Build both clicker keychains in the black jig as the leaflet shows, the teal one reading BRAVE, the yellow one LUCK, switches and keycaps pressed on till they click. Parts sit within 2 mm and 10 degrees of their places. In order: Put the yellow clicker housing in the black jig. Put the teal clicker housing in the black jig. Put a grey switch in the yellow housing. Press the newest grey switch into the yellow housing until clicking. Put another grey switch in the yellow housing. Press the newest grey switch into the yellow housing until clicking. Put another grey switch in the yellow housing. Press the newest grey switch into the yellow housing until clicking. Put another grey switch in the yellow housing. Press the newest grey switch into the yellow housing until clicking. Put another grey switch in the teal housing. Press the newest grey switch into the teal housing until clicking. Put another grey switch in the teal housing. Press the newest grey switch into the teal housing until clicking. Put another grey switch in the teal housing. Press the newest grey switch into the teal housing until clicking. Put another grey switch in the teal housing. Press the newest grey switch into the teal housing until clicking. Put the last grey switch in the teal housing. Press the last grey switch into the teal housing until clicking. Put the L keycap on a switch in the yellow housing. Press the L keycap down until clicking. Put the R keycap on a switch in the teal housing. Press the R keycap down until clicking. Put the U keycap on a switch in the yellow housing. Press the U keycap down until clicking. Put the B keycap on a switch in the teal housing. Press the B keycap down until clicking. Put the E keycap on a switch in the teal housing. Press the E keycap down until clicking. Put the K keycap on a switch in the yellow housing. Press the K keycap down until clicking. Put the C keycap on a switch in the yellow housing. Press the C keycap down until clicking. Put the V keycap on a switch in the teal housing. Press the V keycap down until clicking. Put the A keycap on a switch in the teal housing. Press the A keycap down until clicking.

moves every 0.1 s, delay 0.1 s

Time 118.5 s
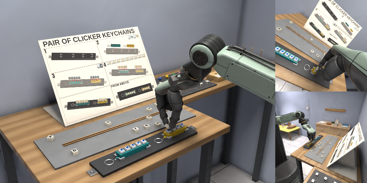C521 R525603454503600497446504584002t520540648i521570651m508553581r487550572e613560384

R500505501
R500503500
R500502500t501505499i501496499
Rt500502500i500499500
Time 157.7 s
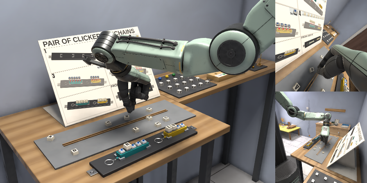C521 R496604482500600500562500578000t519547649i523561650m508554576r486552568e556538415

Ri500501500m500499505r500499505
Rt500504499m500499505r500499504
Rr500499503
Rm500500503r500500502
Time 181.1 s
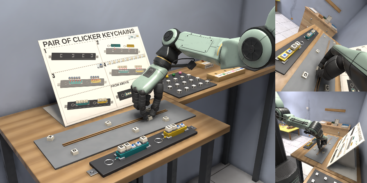C521 R511611483500600500417500444001t520541649i521570650m508553584r486549574e580542433

R512490490500521500500
R514490489500524499500
R515490487500527499500
R516490486500530499500
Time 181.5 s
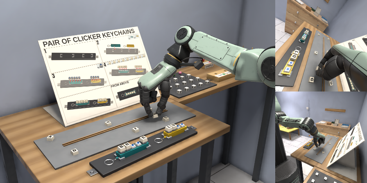C521 R516607479501600500404501471001t520541649i521570650m508553581r486550571e589551420

R517491485500532499500
R518493484500534499500
R519496484500535499500
R518498485500533499500
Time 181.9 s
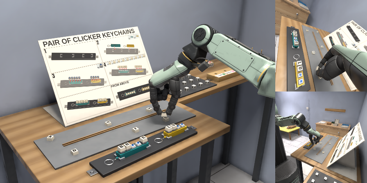C521 R524603472502600499404502526001t520541649i521570650m508553581r486550571e603559397

R517500486500532499500
R517501486500531499500
R516500486501530499500
R514500489501525499500
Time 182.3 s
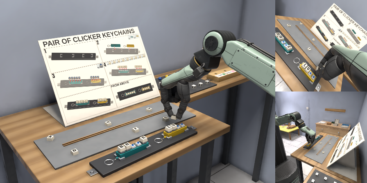C521 R531602466502600497423503564001t520541649i521570650m508553581r486550571e610560387

R510500492500517500500
R505500496500509500500
R501501499500504499500
hold
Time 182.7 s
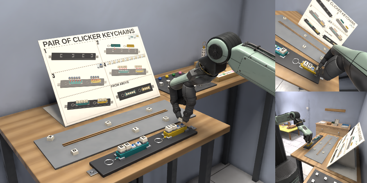C521 R536602462501600498444503583001t520541649i521570650m508553581r486550571e615560381

hold
hold
R501503500501500501500
R501506500502502502500
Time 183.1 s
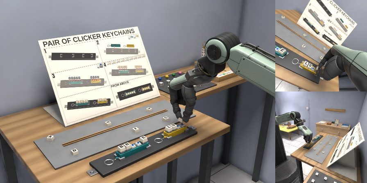C521 R536602462502600498445503584001t520541649i521570650m508553581r486550571e615560382

R501506500
R500505500
R500504500
R500503500t501505499i501495499
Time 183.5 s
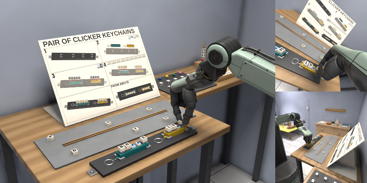C521 R536605463500600499447501585001t520541649i521570650m508553581r486550571e617560380

Rt500502500i500498500
Rt500500499i500501500
Rt500500499
Rt500499500i500501500
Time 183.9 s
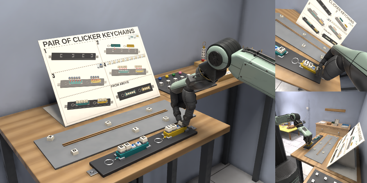C521 R536605463500600499447501585003t520540649i521570651m508553581r486550571e617560380

Ri500501500
Rt500497500i499504500
Rt500494500i499506500m500500503r500499502
Rt500496500m500499504r500499505
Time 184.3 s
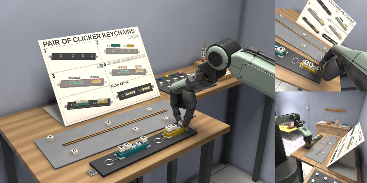C521 R536605463500600499447501585005t520538649i521572650m508553581r486550571e617560380

Rt500498500m500498505r500499506
Rm500499504r500500505
Rt500501500m500500503r500500503
Rm500501502r500500502
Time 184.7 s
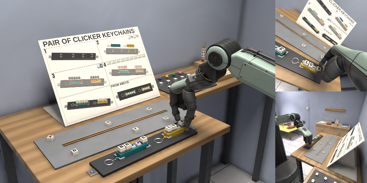C521 R536605463500600499447501585011t519534649i521577651m508551587r486549578e617560380

Rm500501502
R500499500
R500495500
R499492502m500501501
R497492506
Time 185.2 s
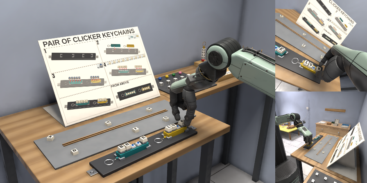C521 R536604463500600499447501585011t519535649i521577651m508552589r486548579e617560380

R495494510
R494497512
R496500510
R498502505
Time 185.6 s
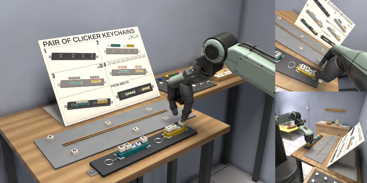C521 R534602466500600499446501584011t519535649i521577651m508553590r486548579e613560383

R499505501
R500509499
R500512499t500500499
R501512499
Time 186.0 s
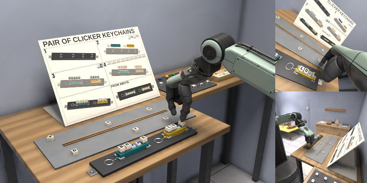C521 R533603468500600499447501584011t519535649i521577651m508553590r486548579e612560385

R501512500
hold
Rt501500501
R501509499
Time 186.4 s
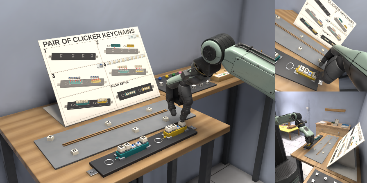C521 R533603468500600499446501584011t519535648i521577651m508553590r486548579e612560385

R501503499
R499496501
R493494510501498501500t501499501
R486496520501495501500
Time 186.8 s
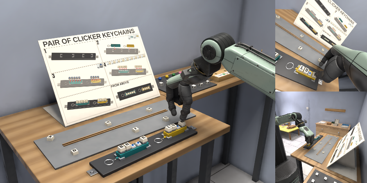C521 R533603468501600498447502585011t520535649i521577651m508553590r486548579e612560385

R477502534501493500500t499500500
R469505545501491500500t499500500
R466508549501490500500
R467509548501490501500
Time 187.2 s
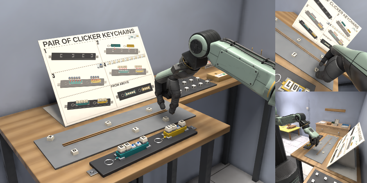C521 R522604484501600499436501577011t519535649i521577651m508553590r486548579e597557402

R474507538501492501500
R483505527501494501500
R491503514
hold
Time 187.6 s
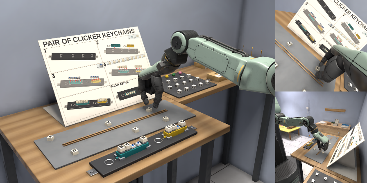C521 R512607499501600499429501570011t519535649i521577651m508553590r486549579e590553414

hold
R500500499
hold
R500505500
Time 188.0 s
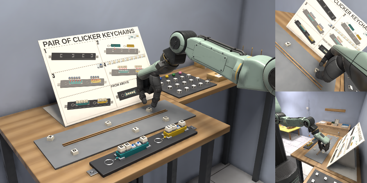C521 R511607500500600500428500570011t519535649i521577651m508553590r486549579e589553414

R500510500
R500512500
R500510500
R500507500
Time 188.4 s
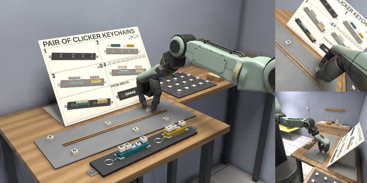C521 R511610500500600500428500570011t519535649i521577651m508553590r486549579e589553414

R500504500t500503500i500497500
Rt500506500i501493500
Rt500507500
Rt500506499i501491499
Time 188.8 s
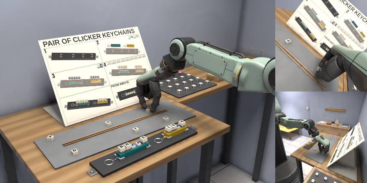C521 R511612500499600500428499570008t519537649i521576651m508553590r486549579e589553414

Rt500506499i501491499
Rt500503500
Rt500504499i501493498m500500499r500500499
Rt501505498i502492497m500499496r500500497
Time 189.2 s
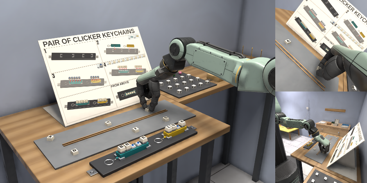C521 R511612500499600501428499570001t519542649i521572652m508553590r486548579e589553414

Ri501493497r500500496
R501501499m500500496
R501498498m500500496r500500497
R501496499m500500496r500500497
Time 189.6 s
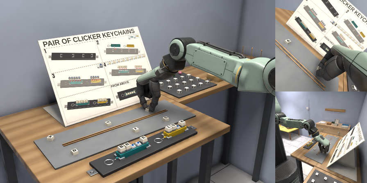C521 R511612500500600500428499570001t519542649i521571651m508552586r486549576e589553414

R500494499
R501494493500507500500m500501497r500501498
R502495485499516499500
R502496480499522499500
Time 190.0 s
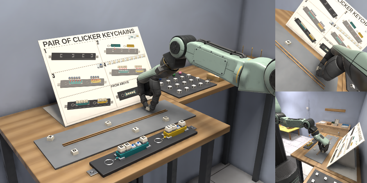C521 R511610498500600500431500573001t519541649i521570650m508553581r486549573e590553413

R503498477499525499500
R503500476499525499500
R503501476499526499500
R504500475499528499500
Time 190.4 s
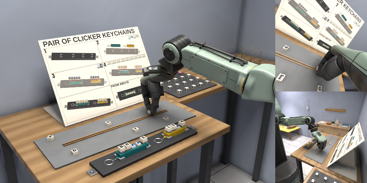C521 R513609487500600498466502594002t519541649i521570650m508553580r486550572e591556403

R504500474499529499500
R503500475499527499500
R503500478499524499500
R502500484499518499500
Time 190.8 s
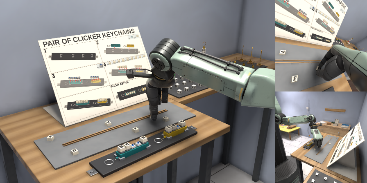C521 R515609477499600497503503600002t519541649i521570650m508553580r486550572e590556400

R501500492499509499500
hold
R500500500
hold
